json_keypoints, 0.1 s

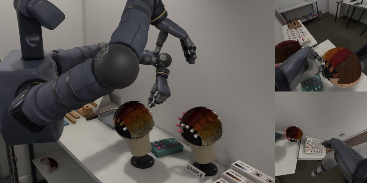R 487 -149 618, 0 0 -100, 100 0 0, 96, tips 15 -12 123, 21 106 124, 4 106 125, -13 107 122, -28 104 102. L 522 196 312, -46 5 -88, -21 96 17, 0, tips 15 -37 124, 16 -58 125, 7 -45 63, -10 -43 56, -22 -42 51. Base. Camera 189 -1001 849, 20 91 -36, 98 -21 3
{"right": {"points": [487.6, -148.6, 738.2, 429.4, -148.4, 618.3, 545.4, -148.6, 618.1], "thumb": [14.9, -12.0, 123.1], "index": [21.1, 105.6, 124.2], "middle": [3.9, 106.3, 125.3], "ring": [-12.5, 106.7, 121.6], "little": [-28.1, 104.4, 102.2]}, "left": {"points": [577.8, 189.8, 418.0, 520.0, 205.8, 313.6, 524.3, 186.5, 310.2], "thumb": [15.1, -37.2, 124.1], "index": [15.9, -57.9, 124.9], "middle": [6.5, -45.3, 62.9], "ring": [-10.3, -42.7, 56.4], "little": [-21.9, -41.6, 51.4]}, "base": [0.0, 0.0, 0.000]}

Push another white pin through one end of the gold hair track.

{"right": {"points": [487.2, -148.3, 738.3, 429.1, -148.2, 618.4, 545.1, -148.4, 618.3]}, "left": {"points": [570.1, 190.7, 410.2, 512.1, 206.9, 305.9, 516.4, 187.6, 302.5], "thumb": [19.1, -64.0, 112.6], "index": [20.8, -32.8, 113.5], "middle": [6.5, -45.4, 63.2], "ring": [-10.5, -43.0, 56.3], "little": [-21.6, -41.6, 51.4]}}
